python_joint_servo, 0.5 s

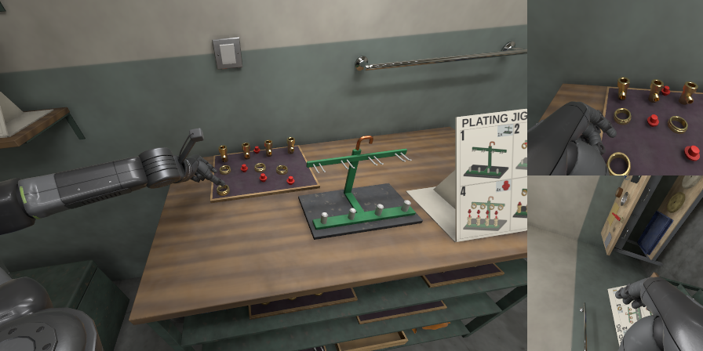R joints 29 134 27 131 -100 56 13, 408 -257 1339, 91 40 10, 40 -81 -43, 96, tips 15 -12 123, 21 106 124, 4 106 125, -13 107 122, -28 104 102. L joints 80 95 -82 118 44 -50 116, 482 476 909, 53 -32 -79, -50 -87 1, 38, tips 15 -10 124, 15 -83 125, 6 -44 75, -10 -40 66, -21 -39 60. Torso joints 217. Base. Head 33 32. Camera 124 50 1316, 64 46 -61, 54 -84 -6
right.servo_j([0.511, 2.346, 0.463, 2.287, -1.746, 0.984, 0.229])
right.gripper.move(0.096)
right.move_thumb(0.015, -0.012, 0.123)
right.move_index(0.021, 0.106, 0.124)
right.move_middle(0.004, 0.106, 0.125)
right.move_ring(-0.013, 0.107, 0.122)
right.move_little(-0.028, 0.104, 0.102)
left.servo_j([1.398, 1.664, -1.425, 2.064, 0.759, -0.877, 2.026])
left.gripper.move(0.038)
left.move_thumb(0.015, -0.010, 0.124)
left.move_index(0.015, -0.083, 0.125)
left.move_middle(0.006, -0.044, 0.075)
left.move_ring(-0.010, -0.040, 0.066)
left.move_little(-0.021, -0.039, 0.060)
torso.move(0.217)
base.move(0.000, 0.000, 0.000)
head.move(0.572, 0.565)

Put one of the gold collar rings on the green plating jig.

left.servo_j([1.356, 1.647, -1.464, 2.048, 0.667, -0.843, 2.094])
left.move_thumb(0.015, -0.010, 0.125)
left.move_middle(0.006, -0.043, 0.075)
head.move(0.570, 0.564)
